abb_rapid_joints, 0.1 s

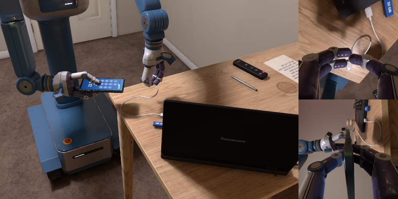R joints 111 -5 97 121 -84 11, 608 13 98, 44 90 -1, 0 -1 -100, 3, tips 0 -9 145, 12 11 146, -12 11 146. L joints 126 -2 73 3 -48 117, 662 204 80, 8 -3 -100, 47 -88 6, 0, tips 0 10 130, 12 -3 131, -12 -9 131. Torso joints 651. Camera 1412 -195 705, -69 35 -63, 44 90 3
T_ROB_R: MoveAbsJ [111.3,-5.1,97.3,120.7,-84.3,11.4], vmax, fine, tool0;
T_ROB_R: g_MoveTo 2.7;
T_ROB_R: Set_thumb [0.0,-8.5,144.9];
T_ROB_R: Set_index [11.5,11.2,145.6];
T_ROB_R: Set_middle [-11.5,11.4,145.8];
T_ROB_L: MoveAbsJ [126.3,-1.9,72.7,3.4,-47.9,117.3], vmax, fine, tool0;
T_ROB_L: g_MoveTo 0.0;
T_ROB_L: Set_thumb [0.0,10.4,129.8];
T_ROB_L: Set_index [11.5,-2.8,131.3];
T_ROB_L: Set_middle [-11.5,-8.8,131.5];
Set_torso [651.1];

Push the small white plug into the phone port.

T_ROB_R: MoveAbsJ [111.3,-5.1,97.3,120.8,-84.3,11.4], vmax, fine, tool0;
T_ROB_R: g_MoveTo 0.0;
T_ROB_R: Set_thumb [0.0,12.7,133.7];
T_ROB_R: Set_index [11.5,-7.6,135.8];
T_ROB_R: Set_middle [-11.5,-8.5,135.9];
T_ROB_L: MoveAbsJ [126.9,-2.2,72.5,5.2,-47.8,126.3], vmax, fine, tool0;
T_ROB_L: Set_thumb [0.0,-5.5,118.8];
T_ROB_L: Set_index [11.5,10.2,122.3];
T_ROB_L: Set_middle [-11.5,4.7,123.3];
